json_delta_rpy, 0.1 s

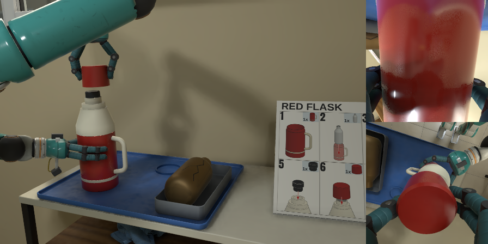R 439 -184 347, 0 0 -100, -33 94 0, 65, tips 0 -42 145, 12 40 146, -12 39 146. L 452 -162 126, 72 -68 -14, 69 73 1, 104, tips 0 61 146, 12 -61 147, -12 -60 147. Base. Camera -357 -781 431, 90 38 -23, 38 -92 -3

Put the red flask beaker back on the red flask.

{"right": {"position": {"x": 3.3, "y": 6.5, "z": -12.1}, "rotation": {"roll": -0.1, "pitch": 0.0, "yaw": -0.6}, "grip": 0.39}, "left": {"grip": 0.70}}
